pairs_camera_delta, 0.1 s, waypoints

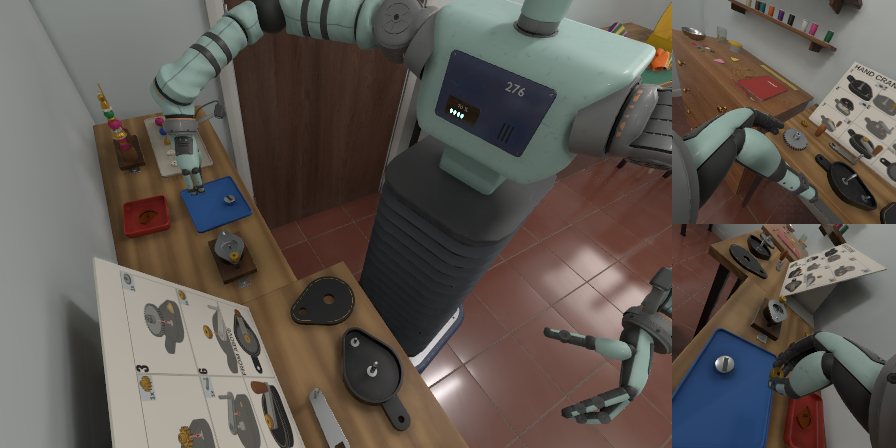R -305 -84 739, -8 65 76, 18 76 -63, 10, tips 13 28 104, 20 51 105, 5 50 105. L 306 199 450, -92 16 37, 6 -86 50, 81, tips 13 10 103, 18 -89 104, 3 -89 105. Base. Camera 601, 8 -65 -76

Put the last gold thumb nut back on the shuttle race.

R: position x=+31 y=+40 z=-33 rotation rx=+2.1 ry=-18.7 rz=-22.2 grip=-10 thumb thumb_x=+1 thumb_y=+13 thumb_z=-5 index index_x=-1 index_y=-6 index_z=-2 middle middle_x=+0 middle_y=-7 middle_z=-3 | L: position x=+0 y=+1 z=+0 rotation rx=+0.1 ry=+0.0 rz=+0.0 | base forward=+0 left=+0 turn_left=+0.0
